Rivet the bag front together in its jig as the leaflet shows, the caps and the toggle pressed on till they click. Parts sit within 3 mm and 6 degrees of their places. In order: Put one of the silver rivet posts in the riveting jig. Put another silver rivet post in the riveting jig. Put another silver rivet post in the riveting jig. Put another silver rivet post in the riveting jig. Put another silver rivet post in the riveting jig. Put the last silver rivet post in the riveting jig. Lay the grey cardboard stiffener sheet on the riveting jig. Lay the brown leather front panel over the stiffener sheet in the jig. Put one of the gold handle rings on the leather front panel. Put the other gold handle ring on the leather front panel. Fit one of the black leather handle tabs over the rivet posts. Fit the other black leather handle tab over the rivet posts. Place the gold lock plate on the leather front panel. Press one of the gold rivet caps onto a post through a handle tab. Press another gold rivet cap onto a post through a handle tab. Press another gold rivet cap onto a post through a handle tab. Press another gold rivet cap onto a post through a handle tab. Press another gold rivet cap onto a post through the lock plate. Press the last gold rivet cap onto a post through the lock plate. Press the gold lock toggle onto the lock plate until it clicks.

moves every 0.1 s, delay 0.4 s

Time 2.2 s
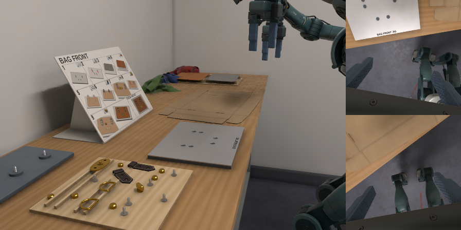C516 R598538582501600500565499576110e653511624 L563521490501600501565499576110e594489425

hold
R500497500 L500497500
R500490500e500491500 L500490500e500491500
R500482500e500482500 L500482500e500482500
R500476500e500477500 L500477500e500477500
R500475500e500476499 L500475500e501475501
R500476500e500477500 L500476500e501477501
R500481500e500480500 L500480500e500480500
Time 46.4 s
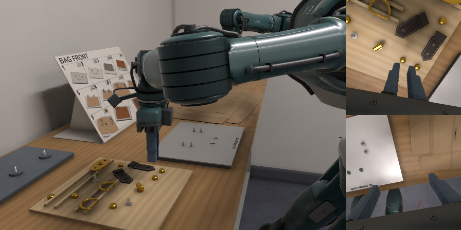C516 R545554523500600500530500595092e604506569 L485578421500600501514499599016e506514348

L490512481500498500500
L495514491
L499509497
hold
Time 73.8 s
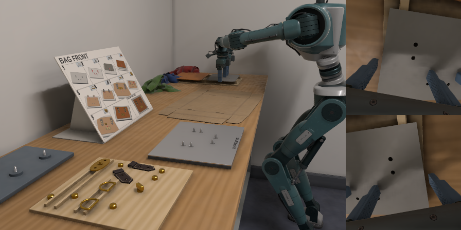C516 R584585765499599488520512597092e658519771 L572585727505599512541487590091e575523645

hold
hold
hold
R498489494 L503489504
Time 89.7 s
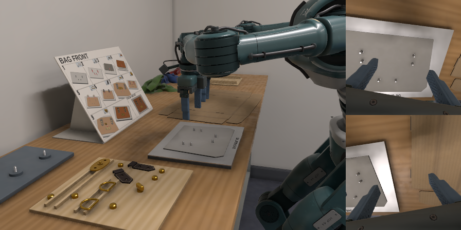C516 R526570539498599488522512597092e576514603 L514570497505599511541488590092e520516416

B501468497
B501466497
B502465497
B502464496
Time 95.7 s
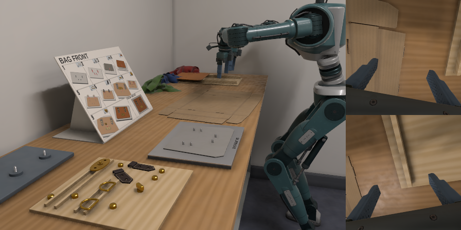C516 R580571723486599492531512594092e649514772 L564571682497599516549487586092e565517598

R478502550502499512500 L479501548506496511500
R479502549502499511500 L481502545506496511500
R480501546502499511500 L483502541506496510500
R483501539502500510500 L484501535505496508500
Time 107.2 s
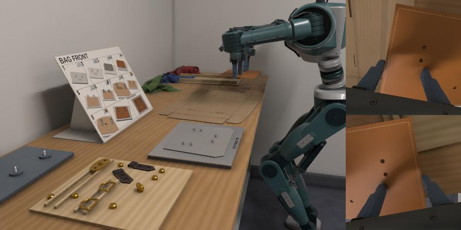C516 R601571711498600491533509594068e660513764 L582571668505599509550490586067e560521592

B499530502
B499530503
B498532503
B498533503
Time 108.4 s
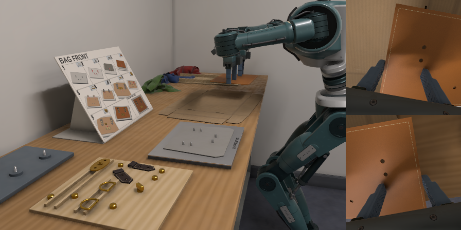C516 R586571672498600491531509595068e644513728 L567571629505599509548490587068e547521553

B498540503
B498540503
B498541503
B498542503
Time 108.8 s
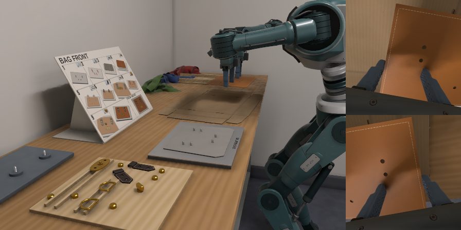C516 R579571656498600491530509595068e637513712 L562571613505599509547490587068e542521537

B497542503
B497542504
B498542504
B498542503
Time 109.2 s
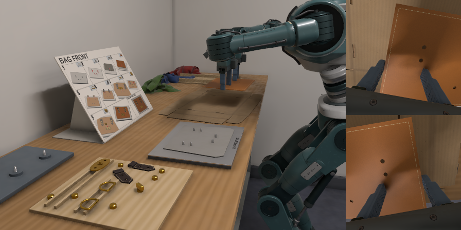C516 R573571639499600491529509595068e630513696 L555571596505599509547490588067e537521519

B498542503
B497543503
B498543503
B498542503
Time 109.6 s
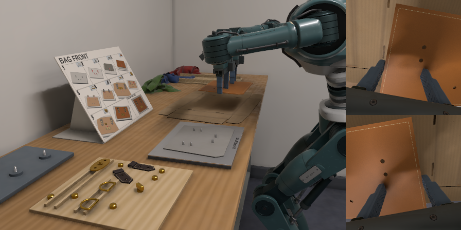C516 R566571621499600491528509596068e623513679 L549571578505599509546490588068e531521501

B498541504
B497541504
B497541503
B498540503
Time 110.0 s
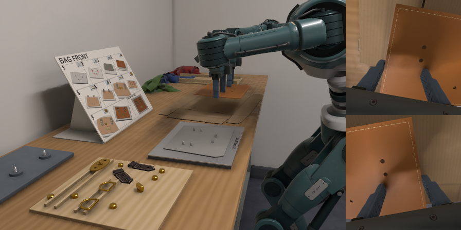C516 R560571603499600491527509596068e617513661 L544571560505599509545490589068e526521483

B498540503
B498540503
B498539503
B498538503
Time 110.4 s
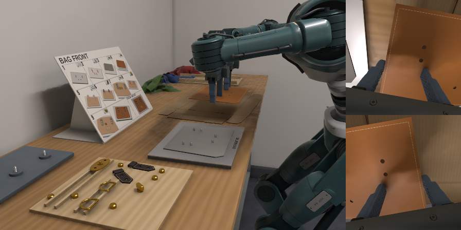C516 R554571586499600491526509596068e610513644 L538571542505599509544490589068e522521465

B498537503
B498536503
B498536503
B498536502
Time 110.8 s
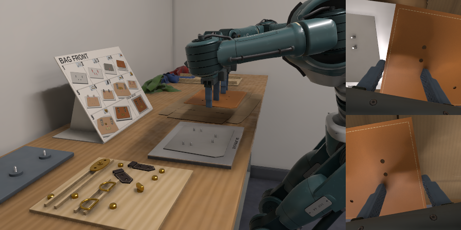C516 R549571569499600491525509596068e604513628 L533571525504599509543490590068e517521448

B498534502
B498533503
B499532503
B499531502
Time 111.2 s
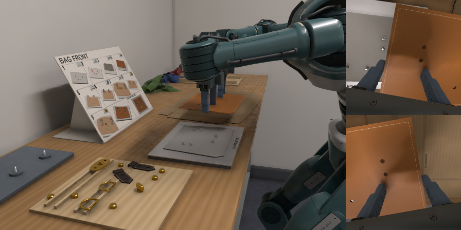C516 R544571554499600491525509597068e598513613 L528571510504599509542490590067e513521432

B498529502
B498528502
B499527502
B499525502
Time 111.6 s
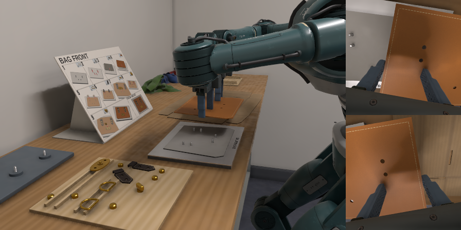C516 R539571540499600491524509597068e593513599 L524571495504599509542490590068e509521418

B499524502
B498522502
B499521502
B499520502
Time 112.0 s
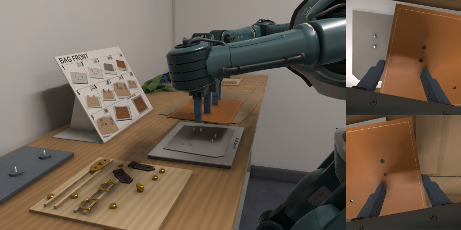C516 R536571528499600491523509597068e589513587 L521571483504599509541490591068e506521405

B499519501
B499517501
B499515501
B499513501
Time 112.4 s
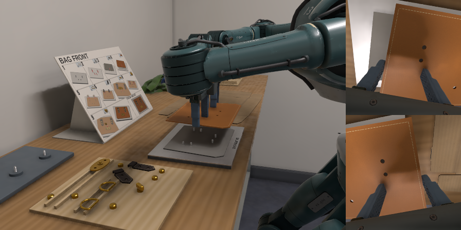C516 R533571518499600491523509597068e586513578 L518571474504599509541490591068e504521395

B499512501
B500511501
B500509501
B500507501
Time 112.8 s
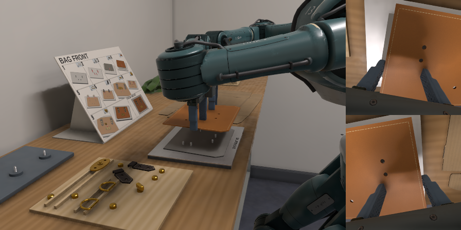C516 R531571511499600491523509597068e584513571 L516571467504599509540490591068e502521388

B499505500
B500504500
hold
hold
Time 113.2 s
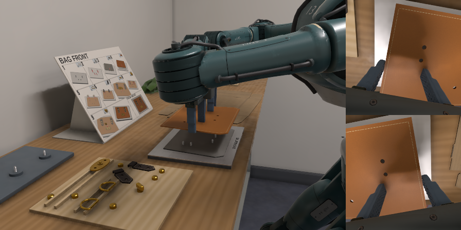C516 R529571507499600491522509597068e582513566 L515571462504599509540490591067e501521383

hold
hold
hold
R497508496 L502508507
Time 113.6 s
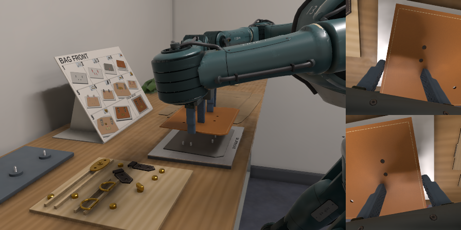C516 R529571506499600491522509597068e581513564 L515571461504599509540490591068e501521381

R497517499497499501500 L502517509
R497522499 L502521510
R497520498 L502519509
R498517496 L502516506
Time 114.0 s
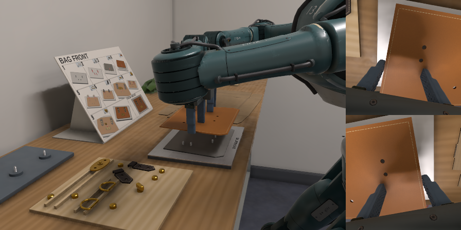C516 R529571506499600491522509597068e581513565 L515571461504599509540490591068e501521382

R498514495498498501500 L503513505
R499511494 L503510505
R499508494 L502508505
hold
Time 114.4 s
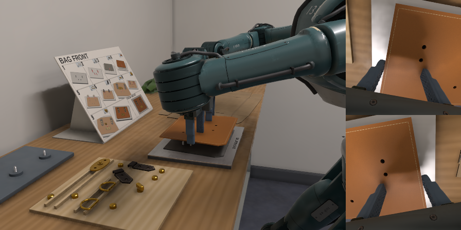C516 R528580508499600491522509597068e582516564 L514579463504599509540490591067e502525383

hold
hold
R499501495497500501500 L503500506502500500500
R499502495 L503502506
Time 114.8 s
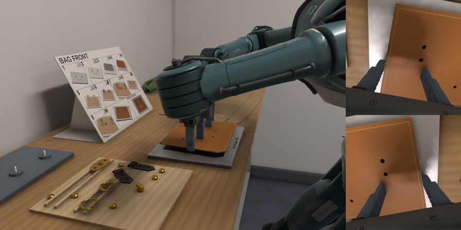C516 R528584508499600491521509597068e582518564 L514584463504599510540490591067e502528383

R499503494 L503502505
R499504494498499501500 L502503505
R499504494 L502504505
R498504495 L503504505
R498505494 L503504505
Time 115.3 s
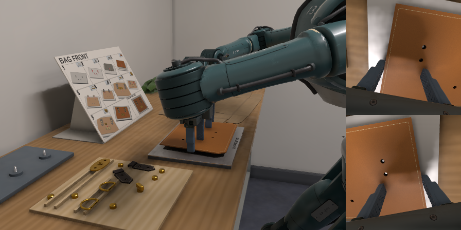C516 R528585508499599490521510597068e582519564 L514585463504600509540490591067e503528383

R499504494 L503504505
R499502494
hold
hold
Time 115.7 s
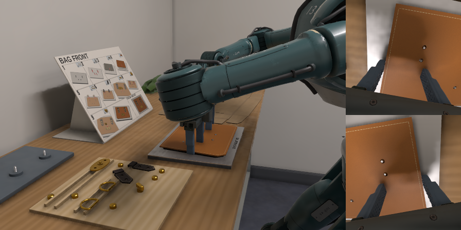C516 R528587508499600490521510597068e582519564 L514586463504599509540490591067e503529383

R499500494498499501524 L503500505502500499525
hold
hold
hold
L499502499
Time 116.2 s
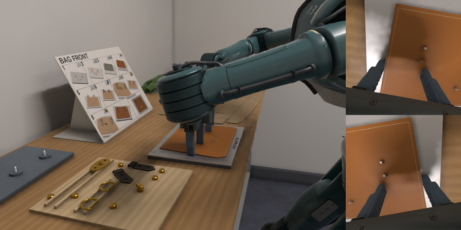C516 R528588508499600490521510597068e582520564 L514587463504600509540490591067e503530383

hold
R500497502 L499497499
R500488502 L499488499
R500476501500501500500 L496479496
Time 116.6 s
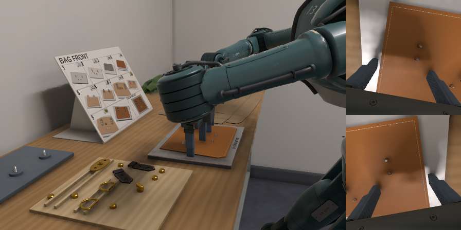C516 R528587506498599489520511597091e582520564 L515587464504599511540488591092e503530384

R501467501501501500500 L491476490
R506461507503502499500 L481481481499499500460
R515460516504503499500 L472491471498498501500e499487473
R522462524504504499500 L466497465498498501500
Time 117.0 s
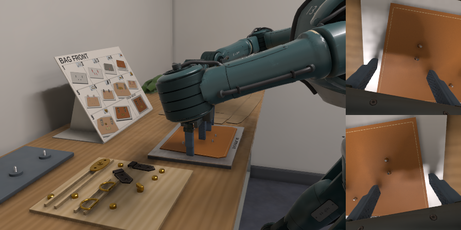C516 R528585506498599489520511597092e582519564 L515585464504599511540488591092e503529383

R528468529504504498500e533481511 L464499463498499501500
R528473529504504498500 L464500462497499500500
R525478526504503499500 L464501462497499501500
R520483521504503499500 L464500463498498501500
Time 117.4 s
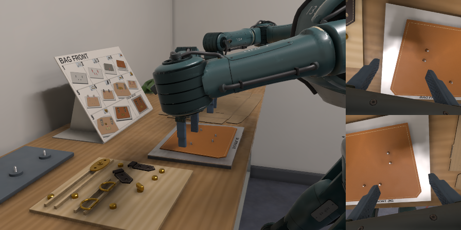C516 R531570509498600492523508597092e585513566 L508578456504599510538490592083e502524376

R515487516 L464500463498498501500
R509491510501501499500 L464500462497498501500
L464500462497499501500
R501500501 L465500464498499501500e505493486
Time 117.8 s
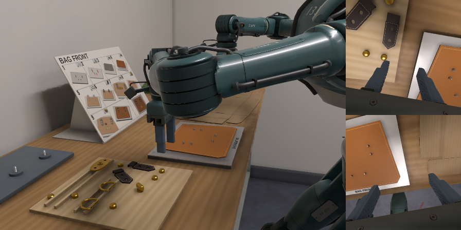C516 R542557521499600498529503596092e600507570 L492577441503600507537493593052e504521363

L467500466498498501500e504493489
L472502470498498501500e502496494
L477507475498499500500
R500500500 L484511483
